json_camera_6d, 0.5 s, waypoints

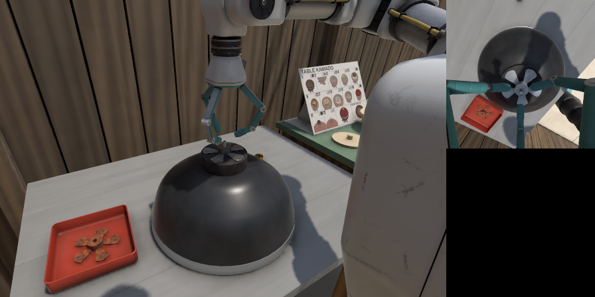R 3 -10 592, -1 87 48, 56 41 -72, 44, tips 0 -28 167, 24 14 167, -26 15 168. Base. Camera 487, 1 -87 -49
{"arm": {"position": [0.003, -0.010, 0.592], "rotation": [0.832, -0.260, 0.490, 0.555, 0.409, -0.724], "gripper": 0.044, "thumb": [0.000, -0.028, 0.167], "index": [0.024, 0.014, 0.167], "middle": [-0.026, 0.015, 0.168]}, "base": [0.000, 0.000, 0.000]}

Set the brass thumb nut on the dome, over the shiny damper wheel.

{"arm": {"position": [0.052, -0.055, 0.678], "rotation": [0.891, -0.213, 0.401, 0.454, 0.432, -0.779], "gripper": 0.044, "thumb": [0.000, -0.028, 0.167], "index": [0.024, 0.014, 0.168], "middle": [-0.025, 0.014, 0.168]}, "base": [0.000, 0.000, 0.000]}
